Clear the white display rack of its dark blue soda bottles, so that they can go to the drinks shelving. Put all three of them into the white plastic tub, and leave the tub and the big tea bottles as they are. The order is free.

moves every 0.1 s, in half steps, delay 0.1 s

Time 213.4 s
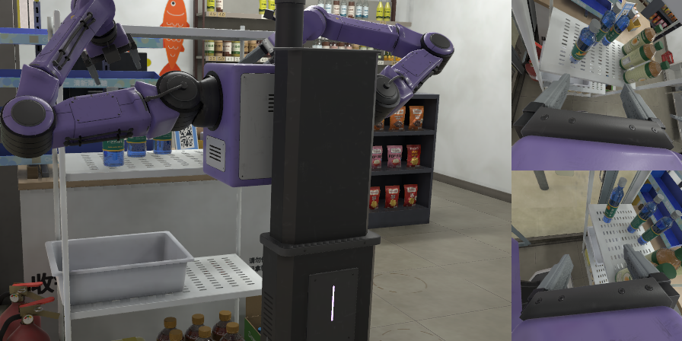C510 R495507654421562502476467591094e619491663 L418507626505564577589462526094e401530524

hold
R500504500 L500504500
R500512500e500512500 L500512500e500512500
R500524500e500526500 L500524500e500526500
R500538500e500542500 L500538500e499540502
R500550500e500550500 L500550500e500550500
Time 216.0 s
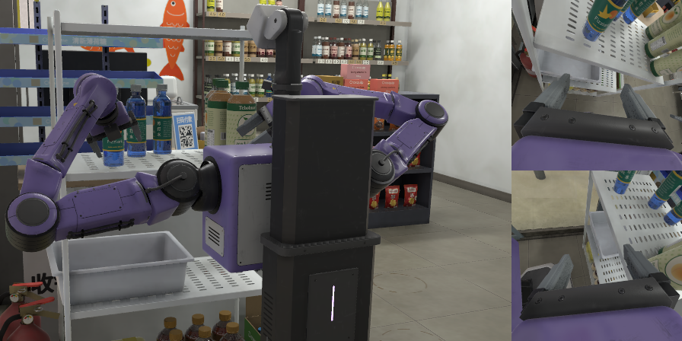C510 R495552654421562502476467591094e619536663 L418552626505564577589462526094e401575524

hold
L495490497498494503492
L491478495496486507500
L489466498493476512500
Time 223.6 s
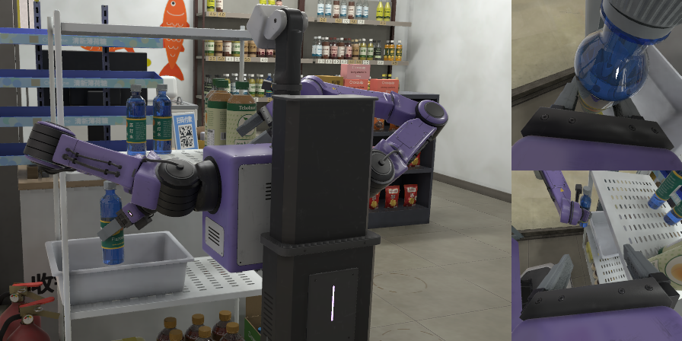C510 R495552654421562502476467591094e619536663 L405615638425563519525500597058e393545573

L475514541509540520500
L474504545509542520500
L474496550510542518500
L474494554509540515500
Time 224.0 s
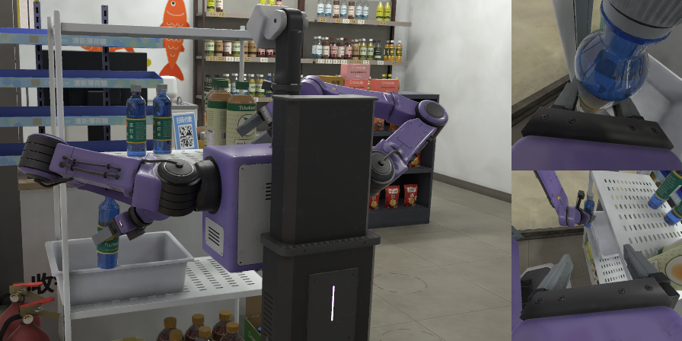C510 R494552654421562502476467591094e619536663 L401619645425553539546500589058e391552569

L472496560509536512500
L470504568507532511500e499504494
L466516582505526508500e503502525
L461532593501520503500e506498551
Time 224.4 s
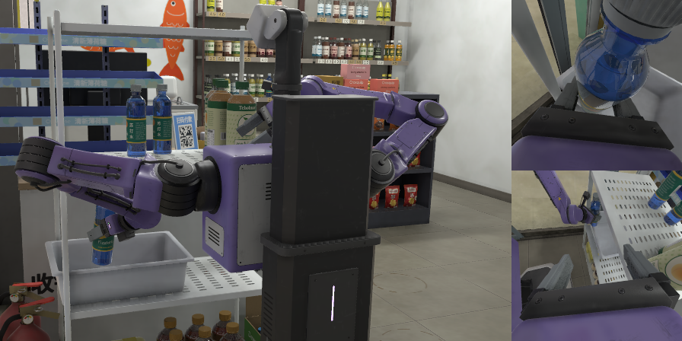C510 R494552654421562502476467591094e619536663 L396620656431546556563499578058e391553566

L456550602498514496500e511498573
L454560605494508494500e519502592
L456566602492502490500e524510597
L458566594490498489500e530514596
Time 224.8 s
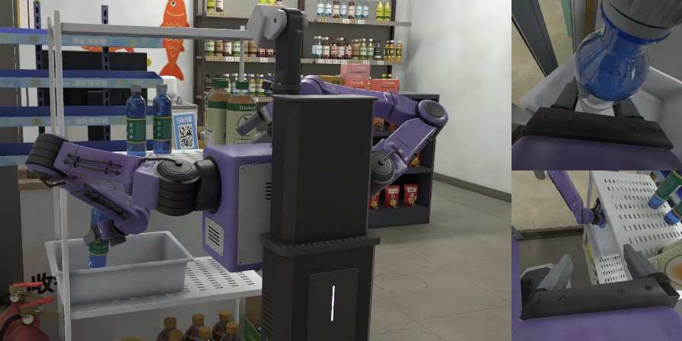C510 R494552654421562502476467591094e619535663 L388629673436548560569500573058e392553577

L462562577490494489500e529520582
L467556562490494489500e528524569
L473552535494494491500e519524545
L481550516495496492500e513524529
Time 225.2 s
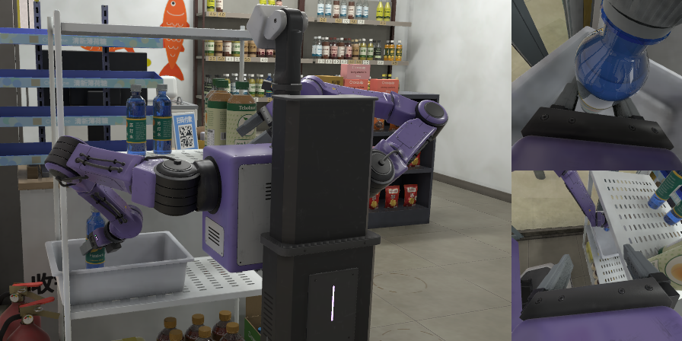C510 R494552654421562502476467591094e619536663 L382641686438556555566500575058e397556592

L487544502498496496500e507524516
L494534499
L498518499
L500506500500500500500
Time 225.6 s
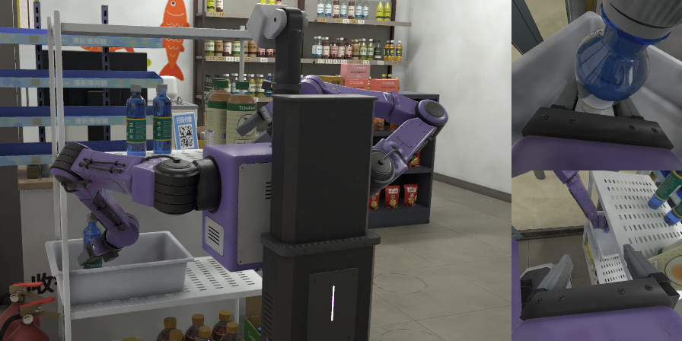C510 R494552654421562502476467591094e619535663 L379650687439559552565500576058e399561597

hold
hold
hold
L500498500
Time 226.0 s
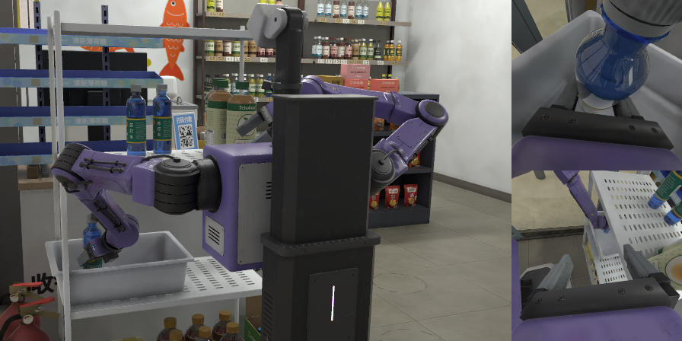C510 R495552654421562502476467591094e619535663 L379650687439559552565500576058e400561597

hold
hold
hold
L500500500500500500518
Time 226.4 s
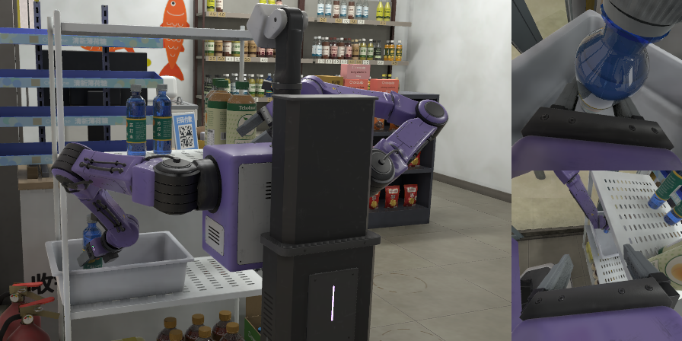C510 R495552654421562502476467591094e619535663 L379650687439559552565500576058e400561597

hold
hold
hold
L506496494
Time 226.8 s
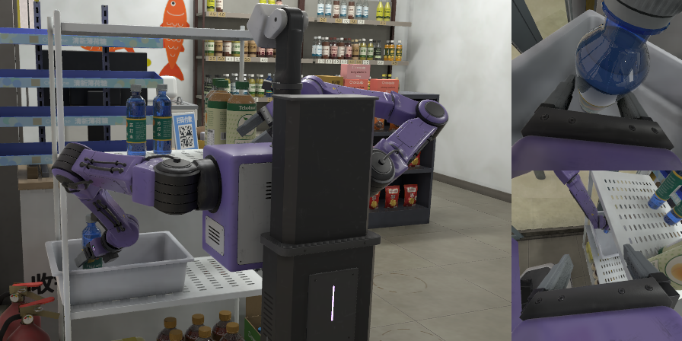C510 R495552654421562502476467591094e619535663 L379650687439559552565500576076e400561597

L519484484502500501500
L537470471
L551456459504500505500
L565444448506498509500e484476464
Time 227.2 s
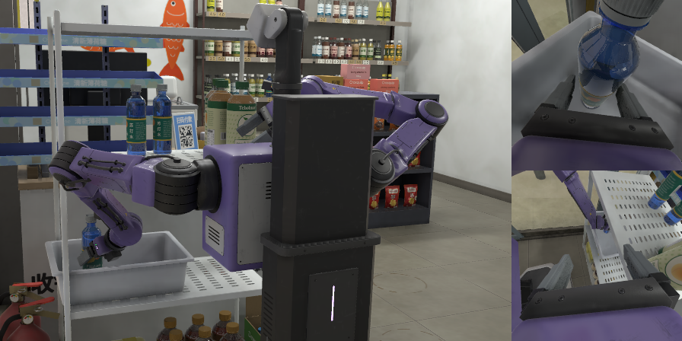C510 R495552654421562502476467591094e619535663 L383647684438558553565499576076e399560595

L577438440509496512500e487482468
L587432436510496514500e489488472
L594430436512494515500e493488484
L596428437512494515500e501494498
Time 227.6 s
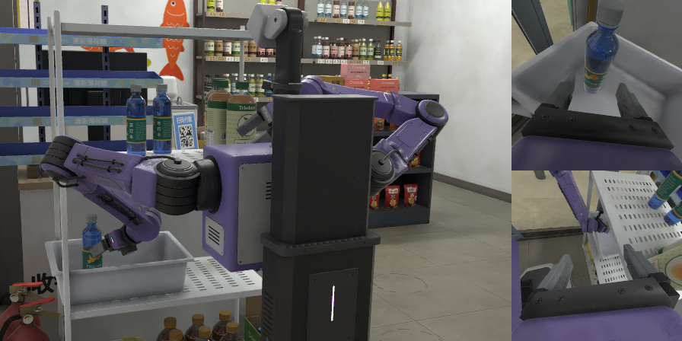C510 R495552654421562502476467591094e619535663 L397636674434551555564500577076e396556590

L597430438509492512500e505494510
L600428442506490509500e509496520
L599428446502488504500e514492530
L600424452497488498500e520482536
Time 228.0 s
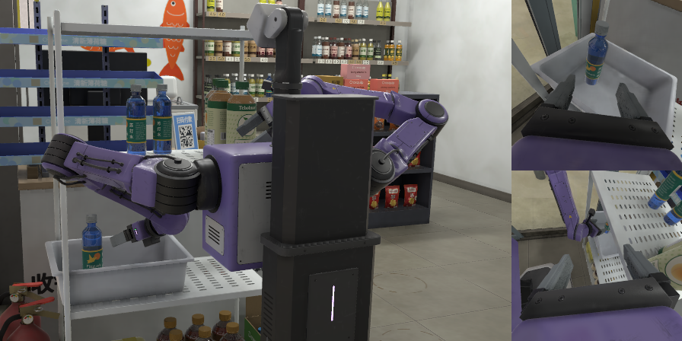C510 R495552654421562502476467591094e619535663 L414624663428544554560499580076e396554590

L600422456491490492500
L597416461490492486500
L594412466487494483500
L590406473487498480500e533424516
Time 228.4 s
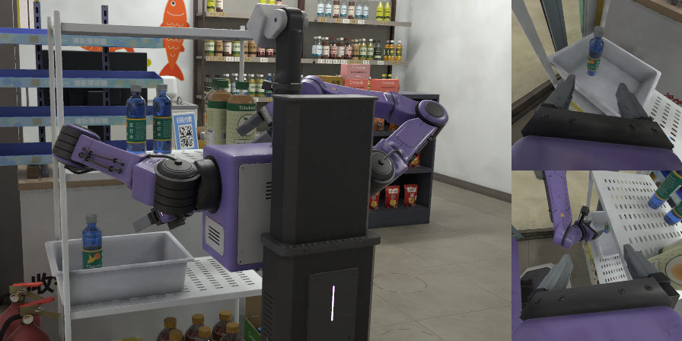C510 R495552654421562502476467591094e619535663 L431610656428550548556499583076e400549596

L585398477485504479500e527428498
L576390484486510482500e515438483
L565384491486518484500
L556380501490526486500
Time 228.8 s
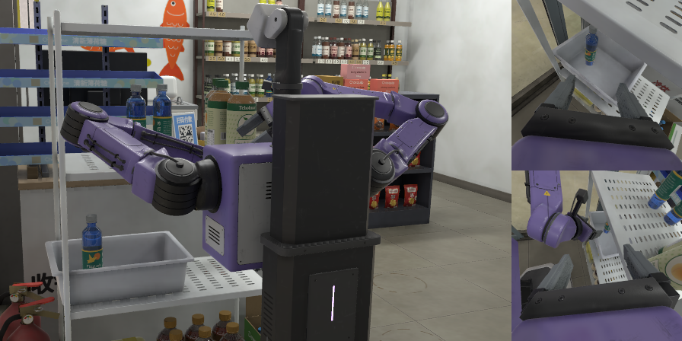C510 R495552654421562502476467591094e619535663 L445592652436562546558500581076e405537596

R500500500 L544378516492530490500
L534380533496532495500e494492480
L520388555498530499500e494508499
L508402575500528500500
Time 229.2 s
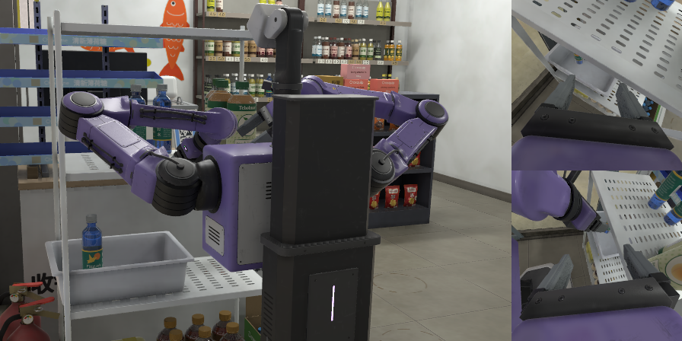C510 R495552654421562502476467591094e619535663 L452571655448567553571500570076e405531591

L495416596503522502500
L485432611505516503500
L478446623509510505500e517536555
L475458628509506505500e524542564
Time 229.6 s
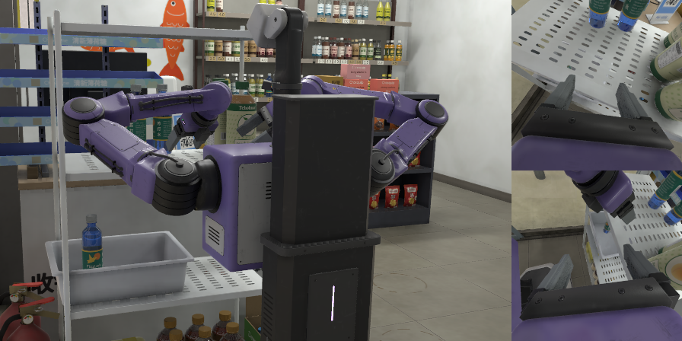C510 R495552654421562502476467591094e619535663 L451557671454566560580500561076e405534595

L470470632509502505500e530542566
L467478633509498505500e535538564
L464484631509496505500e540532560
L464488623509496505500e542528557
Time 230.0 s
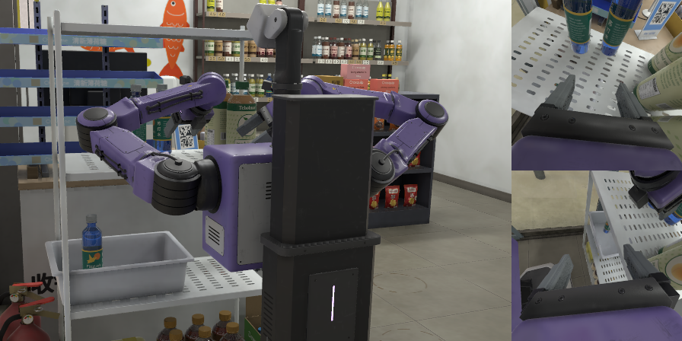C510 R495552654421562502476467591094e619535663 L446551694453562563580500560076e410541606

L464494612509496505500e540520546
L467498595e537518539
L470502575507498504500e529514530
L476504554
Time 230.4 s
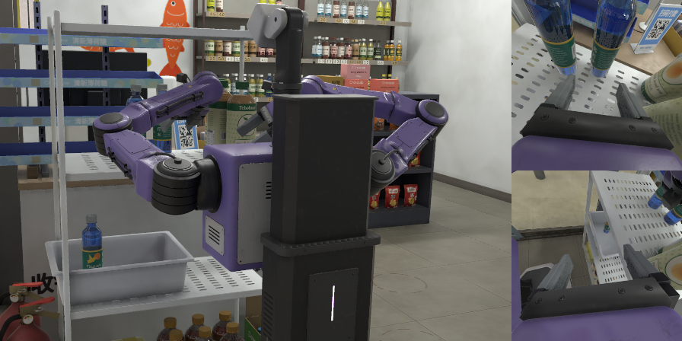C510 R495552654421562502476467591094e619535663 L440550712450559563579500562076e417544614

L486504531
hold
hold
hold
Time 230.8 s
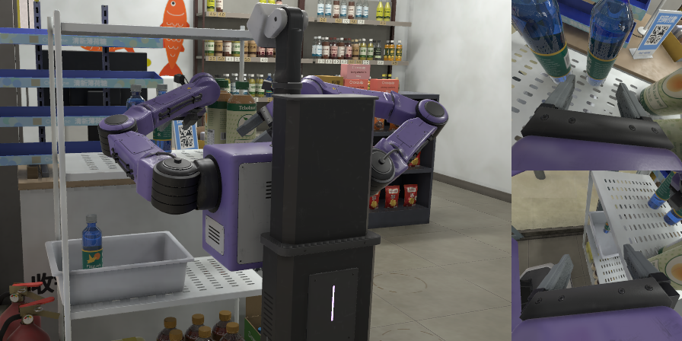C510 R495552654421562502476467591094e619535663 L438551718449558564578500562076e420545617

hold
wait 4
L480506528
L459510555e520510517
L445516574499500502500e530512523
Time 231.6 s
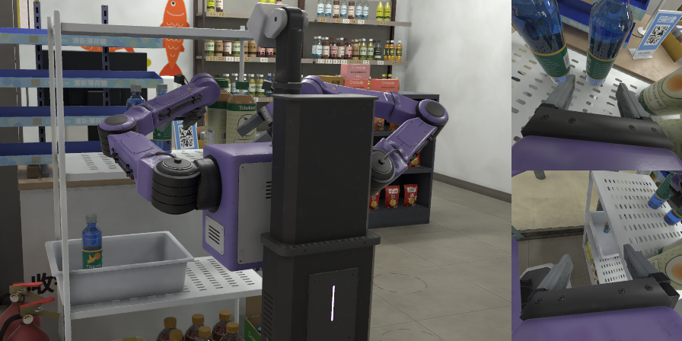C510 R495552654421562502476467591094e619535663 L437551718449557564578500562076e420545617

L446516572e534512526
L456512560e533506523
L465506544e526504516
L480504525
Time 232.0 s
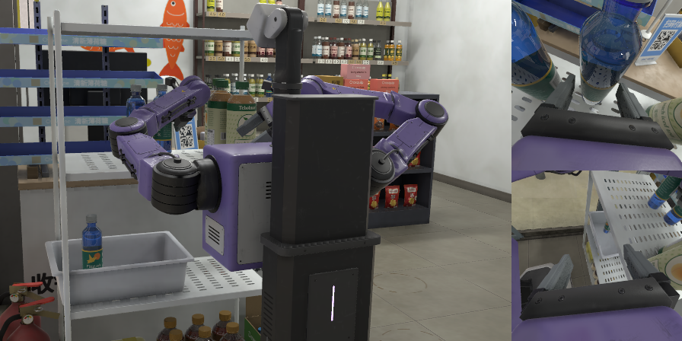C510 R495552654421562502476467591094e619535663 L428554730449558564578501562076e426547621

hold
L498500503
L500500500502500501473
hold
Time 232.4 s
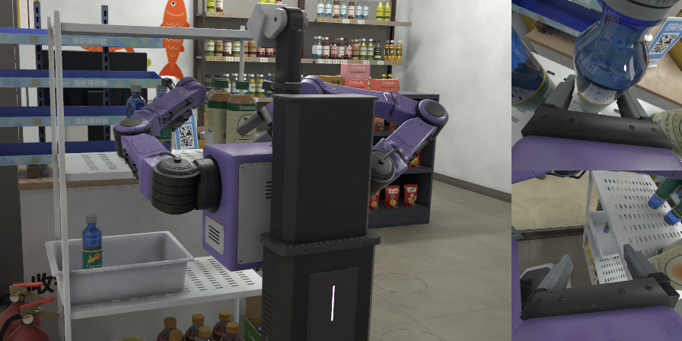C510 R495552654421562502476467591094e619535663 L426554734449557564578501562076e428547623

L500500500
hold
hold
hold
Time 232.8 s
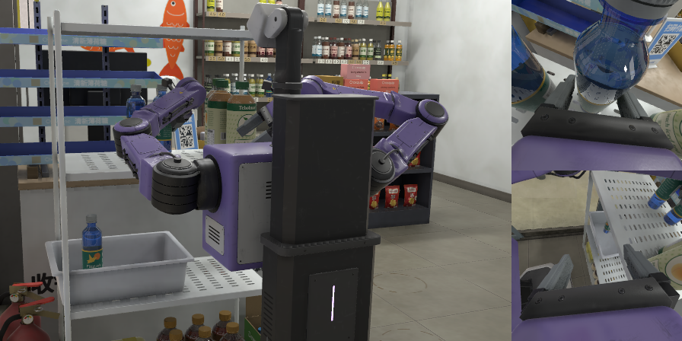C510 R495552654421562502476467591094e619535663 L426554734449557564578500562076e428548623

hold
hold
L500498500
L501488498
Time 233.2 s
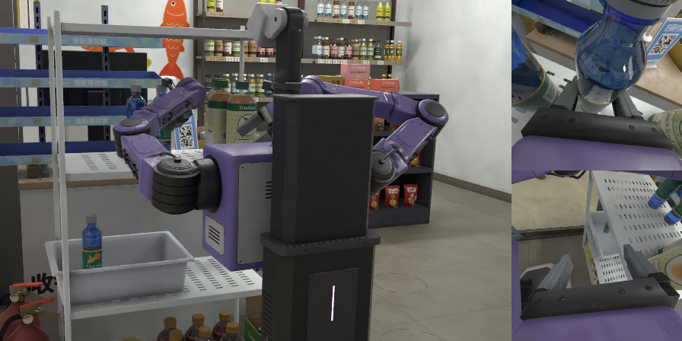C510 R495552654421562502476467591094e619535663 L426554734449557564578500562058e428547623

L503476495
L513466482
L522462471
L521470473
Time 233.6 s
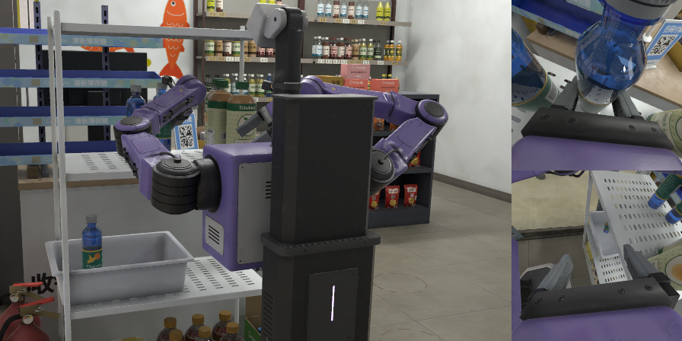C510 R494552655421562502476467591094e619535663 L426552733449557564578501562058e428546622

hold
hold
L501496498
hold
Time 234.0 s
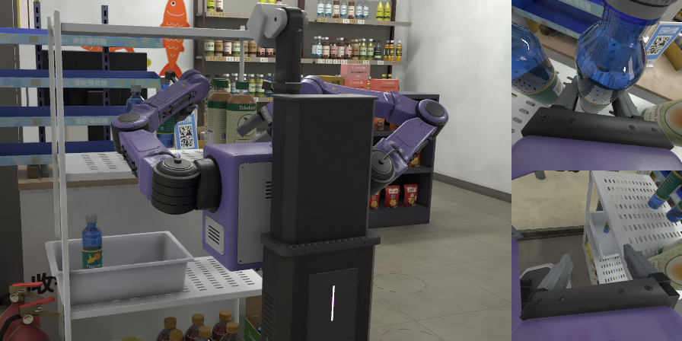C510 R495552654421562502476467591094e619535663 L429549730449557564578501562058e427544621

L504494493
L513492471e482506491
L525490445498500499500
L538486413
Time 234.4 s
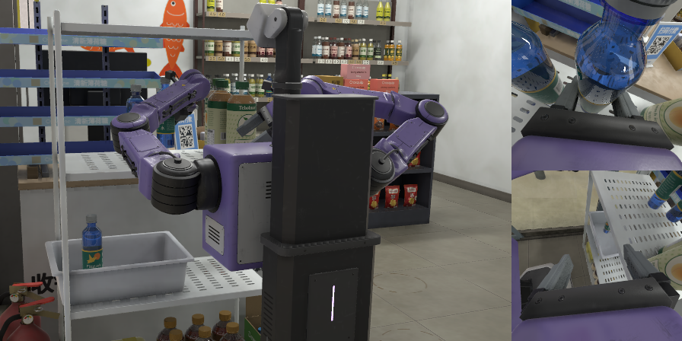C510 R495552655421562502476467591094e619535663 L429548729449557564578500562058e426544621

L546482392499500497500e448492458
L551478379499502497500e448486454
L553478373497502498500e456482454
L554478371497504498500
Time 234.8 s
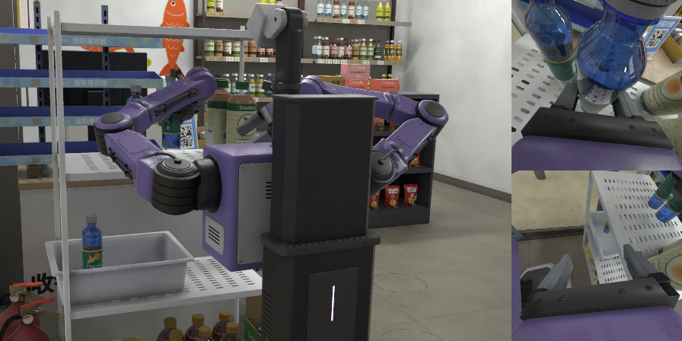C510 R495552654421562502476467591094e619535663 L437546712450558565579499562058e417544614

L555482369496504500500
L556488368497506498500e469458443
L556496368495506497500e475456442
L554510371495506497500e478460444
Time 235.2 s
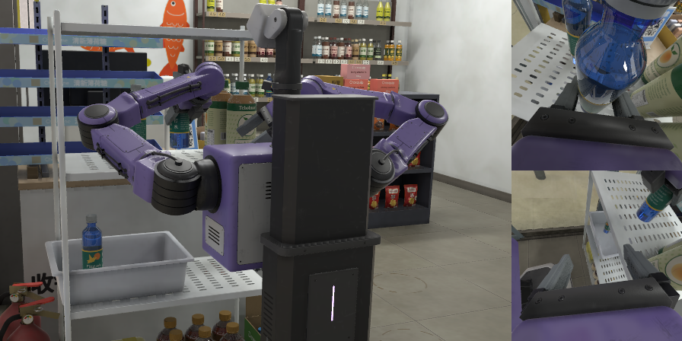C510 R495552654421562502476467591094e619535663 L446543690452559565581499559058e410538605

L552524377496506500500e483460445
L550546392496506500500e485472456
L547568409496506500500e489484468
L541594429495504497500e491502488
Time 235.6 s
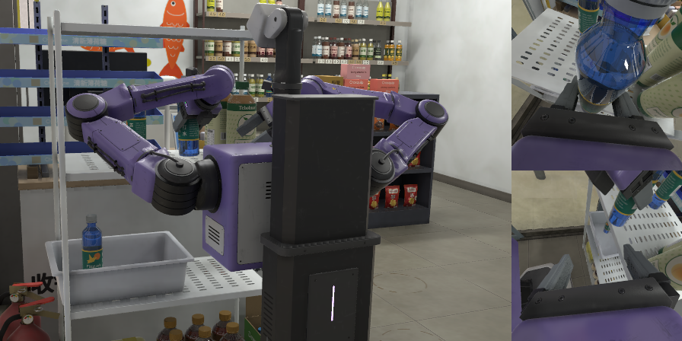C510 R495552654421562502476467591094e619535663 L455546669456560566583499556058e407532595

L536614445495504497500e495514504
L531628461495502497500e499526521
L526636474e501538533
L518638486e505548541
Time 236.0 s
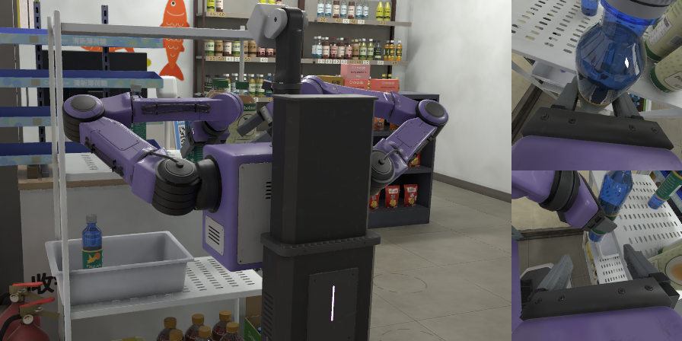C510 R495552654421562502476467591094e619535663 L462564659458562566584499554058e406534595

L512638496e506558544
L507638504e504570543
L501636510500498500500e504578540
L492632516503498502500e503584533
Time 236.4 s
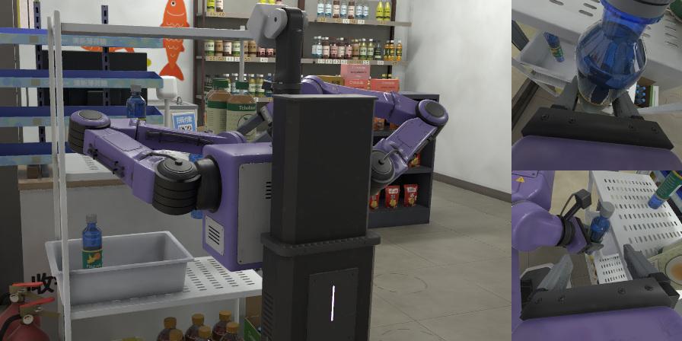C510 R495552654421562502476467591094e619535663 L464589658458563566584500554058e406543602

L480624521505498503500e500584519
L468606525509500505500e490576501
L453584527512500507500
L433556532517500511500
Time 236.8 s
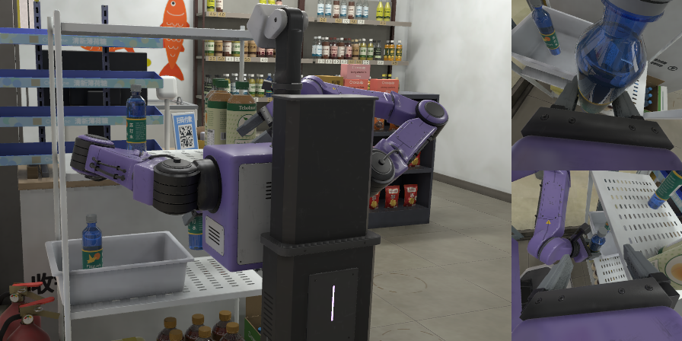C510 R495552654421562502476467591094e619535663 L462611661457561567584500555058e406558606

L415532534519500514500
L395508543521498515500e460502440
L381494548521496515500
L376498555516492512500
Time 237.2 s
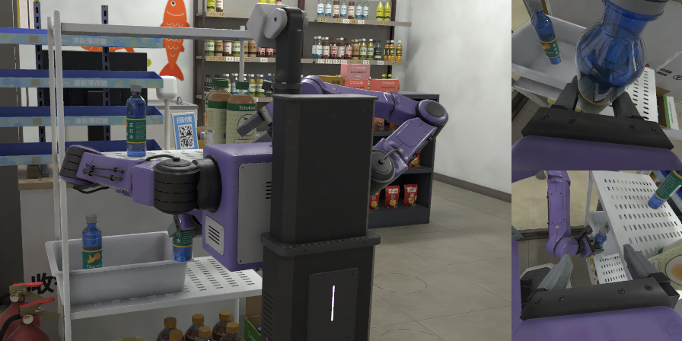C510 R495552654421562502476467591094e619535663 L449619667453550572584499555058e401562600

L380510557511490509500
L388534563504486505500
L395554567500482500500e504516509
L403570569496478495500e513526529
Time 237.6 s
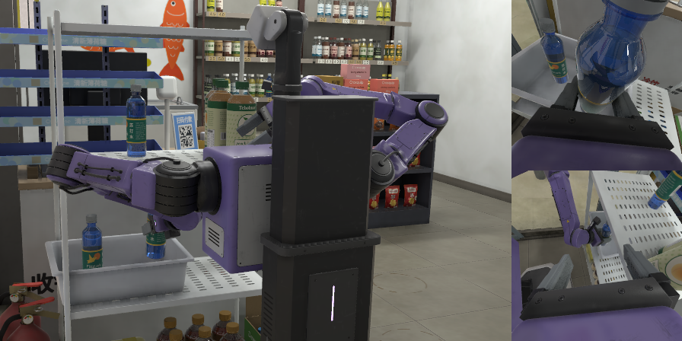C510 R495552654421562502476467591094e619536663 L429622677446542573581500559058e397560593

L410580569491478492500e522528537
L414580571489478491500e531530549
L416572575490478489500e534526552
L420556575490478489500e534528547
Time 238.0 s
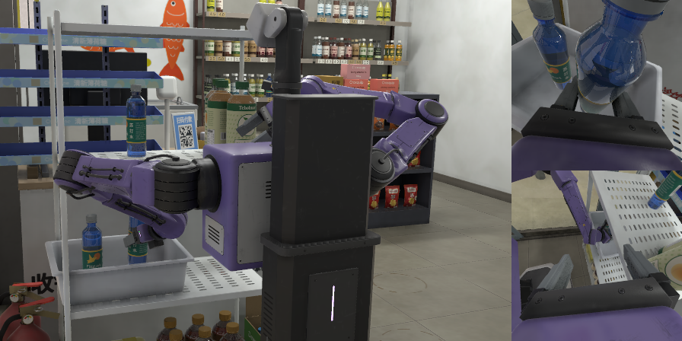C510 R494552654421562502476467591094e619535663 L413636689439548564572500569058e401565599

L425538571492480490500
L436526562495484492500
L447524547498488496500
L467524531499492497500
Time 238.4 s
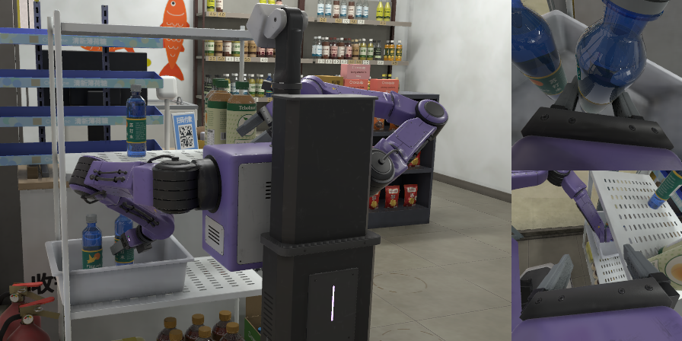C510 R494552654421562502476467591094e619535663 L400645701435555553564500577058e407570607

L480522518
L493514507
hold
hold
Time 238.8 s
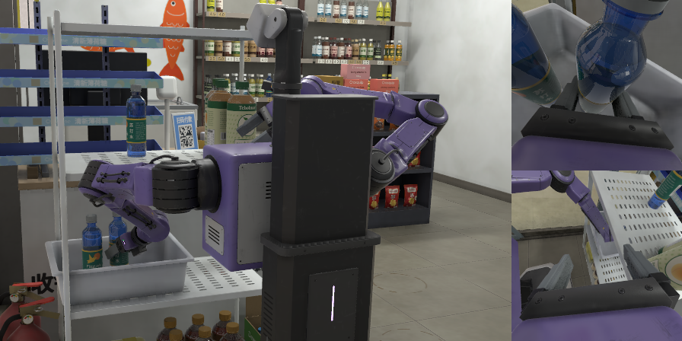C510 R495552654421562502476467591094e619535663 L395650706434556551561500579058e410573611

hold
L500498500500500500500
hold
hold
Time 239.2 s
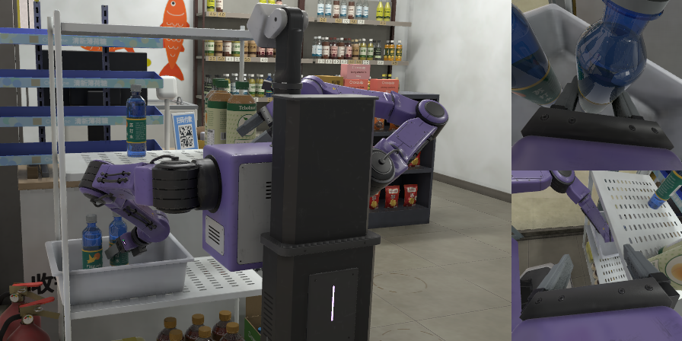C510 R495552654421562502476467591094e619535663 L395650706434555551561500579058e411573611

hold
hold
hold
hold
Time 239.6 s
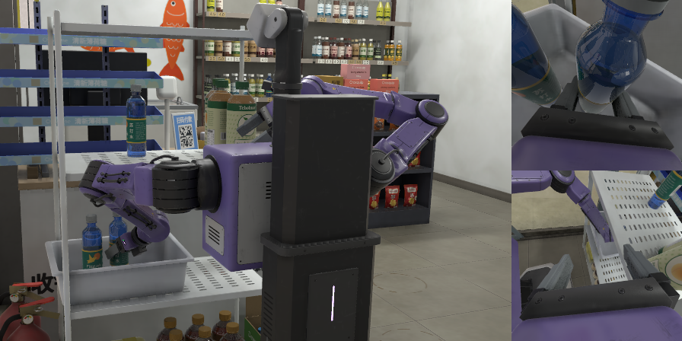C510 R495552654421562502476467591094e619535663 L395650706434555551561500579058e411573611

hold
L501498498500500500518
L500500500
hold
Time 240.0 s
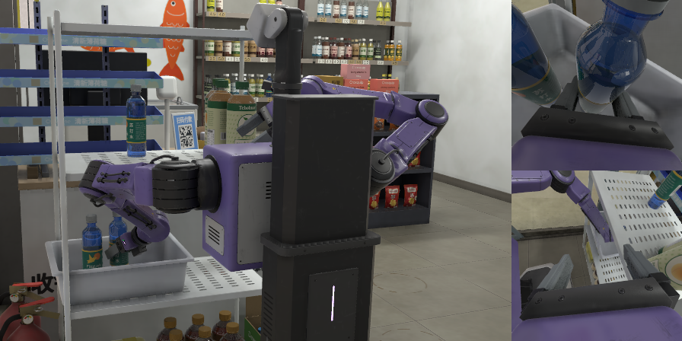C510 R495552654421562502476467591094e619535663 L395650706434555551561500579059e411573611

hold
hold
L510494492
L524484480
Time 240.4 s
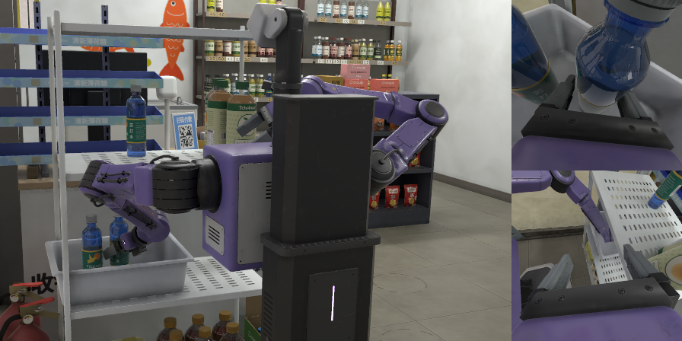C510 R495552654421562502476467591094e619535663 L395650706434555551561500579076e411573611

L540470461
L554460447e471474470
L565454430502502501500e469474467
L575450417e466472460
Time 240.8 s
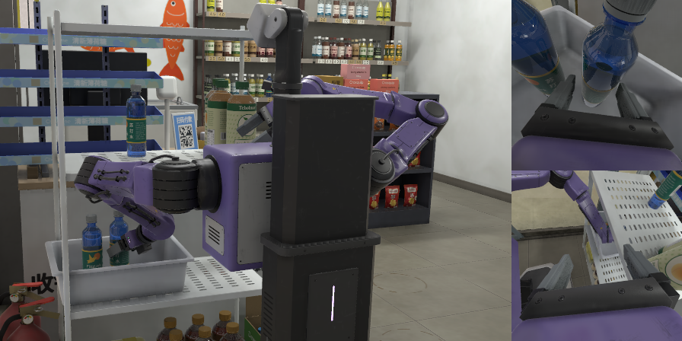C510 R495552654421562502476467591094e619535663 L401646700434555551561500579076e408569608

L580448408501504503500e471474463
L581446404501502503500e474478465
L581442404501502503500e478480470
Re498500499 L580440406500500500500e484480476
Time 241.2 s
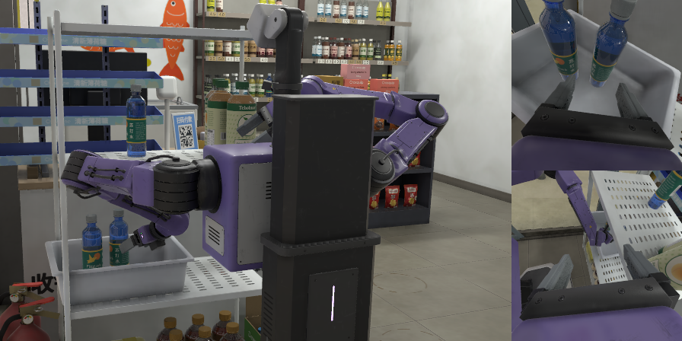C510 R495552654421562502476467591094e619535663 L414637685435554553563500578076e402565601

L579434410497500498500e490478482
L578426416496500495500e492470486
L577418425493500493500e500462496
L574410430491498492510e506450501
